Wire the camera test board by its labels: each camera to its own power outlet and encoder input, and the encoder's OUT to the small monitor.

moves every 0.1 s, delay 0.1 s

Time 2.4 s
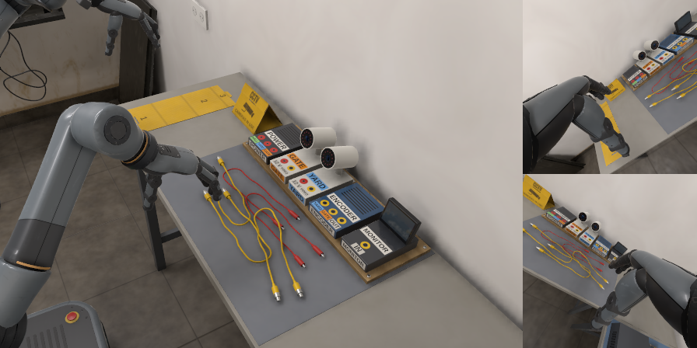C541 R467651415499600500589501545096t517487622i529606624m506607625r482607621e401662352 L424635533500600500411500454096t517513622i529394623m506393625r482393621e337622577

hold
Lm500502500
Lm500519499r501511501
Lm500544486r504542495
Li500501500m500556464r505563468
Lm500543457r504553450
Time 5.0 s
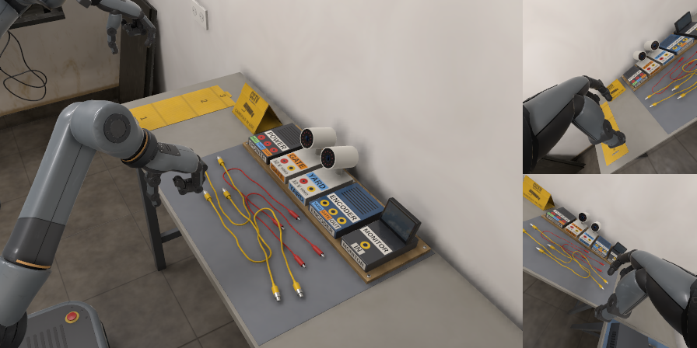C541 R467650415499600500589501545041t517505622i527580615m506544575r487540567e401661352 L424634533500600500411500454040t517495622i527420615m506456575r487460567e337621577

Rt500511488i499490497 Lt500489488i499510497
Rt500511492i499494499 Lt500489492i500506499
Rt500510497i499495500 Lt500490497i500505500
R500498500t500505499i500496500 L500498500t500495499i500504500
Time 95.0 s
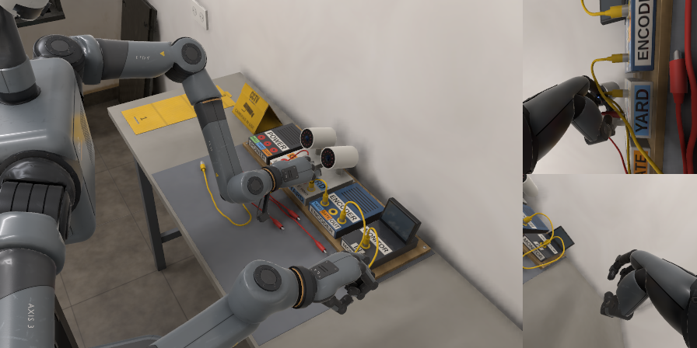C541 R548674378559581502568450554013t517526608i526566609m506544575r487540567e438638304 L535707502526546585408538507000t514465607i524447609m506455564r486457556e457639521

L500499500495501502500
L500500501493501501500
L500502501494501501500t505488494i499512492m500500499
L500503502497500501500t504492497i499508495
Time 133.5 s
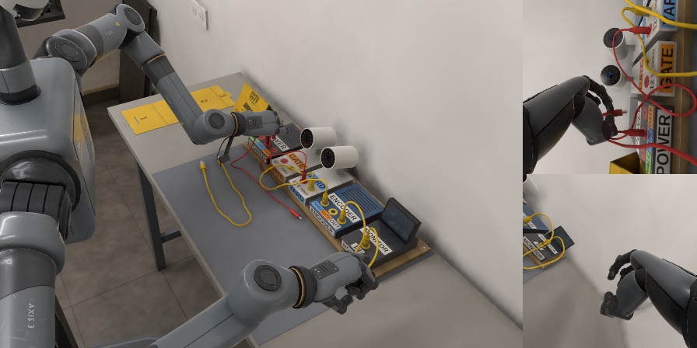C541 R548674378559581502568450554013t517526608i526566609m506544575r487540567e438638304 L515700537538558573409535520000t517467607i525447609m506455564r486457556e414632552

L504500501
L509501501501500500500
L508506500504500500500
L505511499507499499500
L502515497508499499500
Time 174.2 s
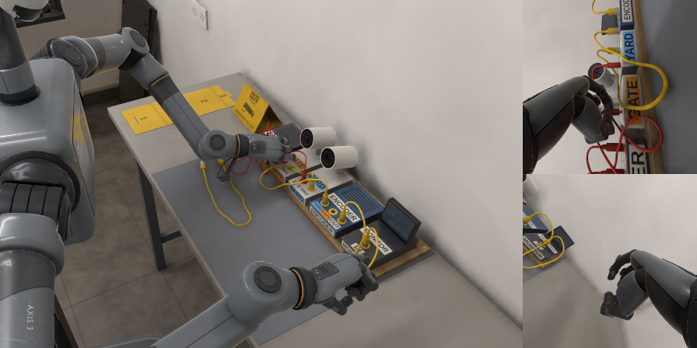C541 R548674377559581502568450554013t517526608i526566609m506544575r487540567e437638304 L523710523556550566417533545000t514463606i525444609m506455564r486457556e416646549

L495514504t508477485i498525479
R500499503 L494513505t509477485i498527479
L494513505
hold
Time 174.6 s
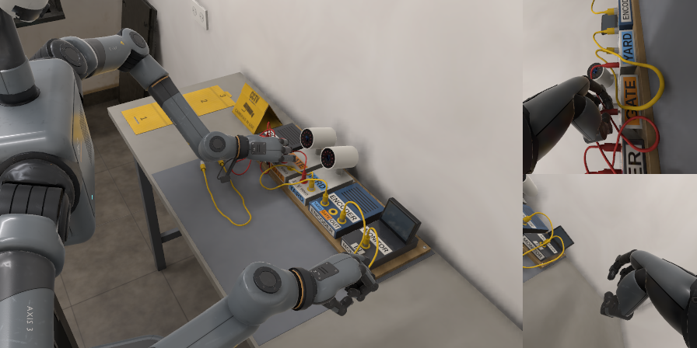C541 R548674377559581502568450554013t517526608i526566609m506544575r487540567e437638304 L523711523557550566418534545000t512461606i525444610m506455564r486457556e416647549

hold
L494512504
L493512504
L493512503t510477485i498528477
L492512502
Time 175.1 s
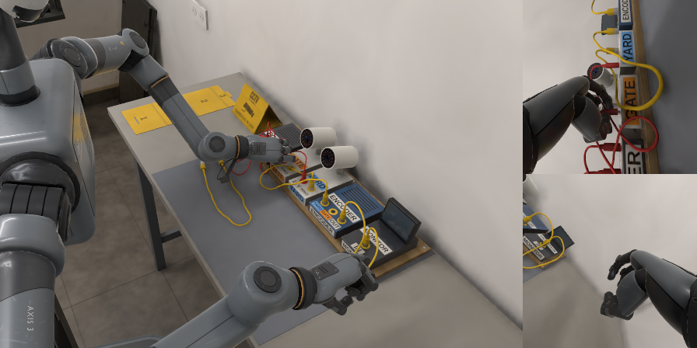C541 R548674377559581502568450554013t517526608i526566609m506544575r487540567e438638304 L523711523557550566418534545000t511460606i525444610m506455564r486457556e415647549

hold
R500500501 L493512502
hold
L493512503
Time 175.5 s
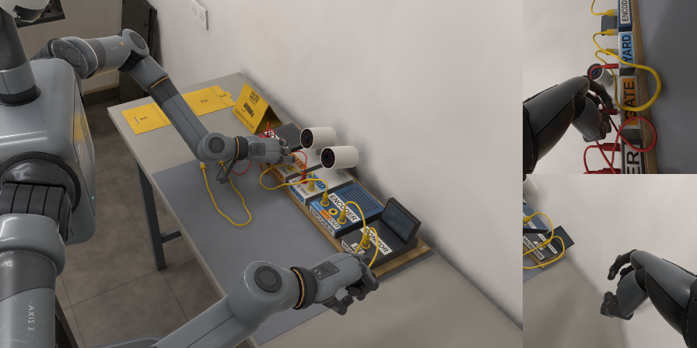C541 R548674378559581502568450554013t517526608i526566609m506544575r487540567e438638304 L522711523556550566417534545000t511459606i525443610m506455564r486457556e415647548

hold
hold
L495507503
L496504502e501496501
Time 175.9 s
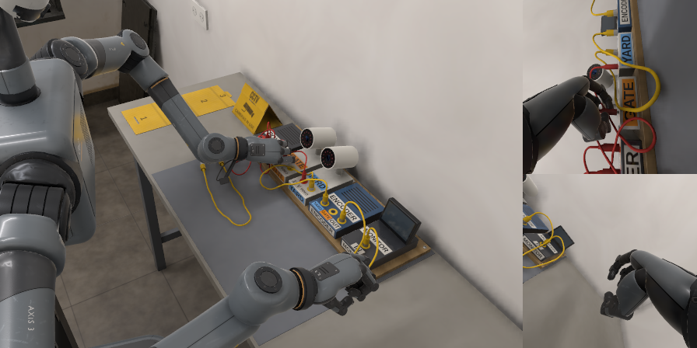C541 R548675377559581502568450554013t517526608i526566609m506544575r487540567e438638304 L522712523557550566418534545000t510458605i525443611m506455564r486457556e415647548

L497502502500500502500
L498500502i498529476
Lt510486491i498522484m500501502r500501502
Lt508502498i500505494m500500506r500501505
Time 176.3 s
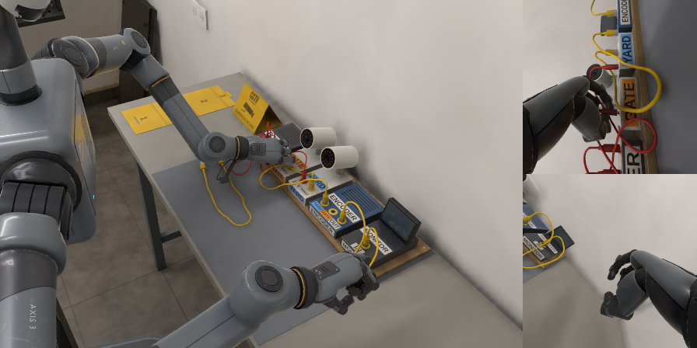C541 R549675378559581502568450554013t517526608i526566609m506544575r487540567e438638304 L523711522556551566417533545000t510458606i525443611m506455564r486457556e416646549

L497501502t505513502i501492498m500501510r500502509
Lt505515503i501490498r500502508
Lt504514503i501489500m500500505r500501505
R500500499 L501500499t502506501i500495501m500500502r500500503
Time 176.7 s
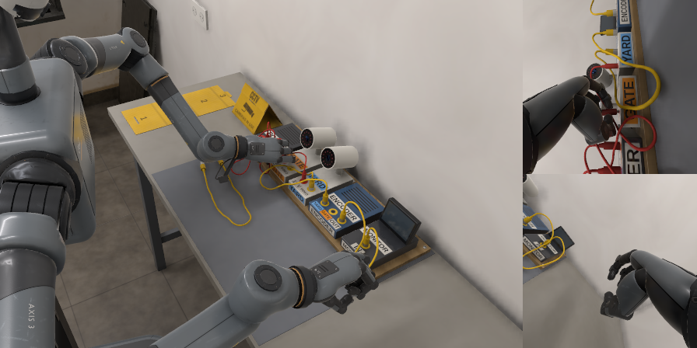C541 R548674378559581502567450554013t517526608i526566609m506544575r487540567e438638304 L522712523555551566417533545005t516469607i525438608m506456573r487460564e416646549

Lt501501499
Li500501500
Lt500499499i500501500
Lt500499500
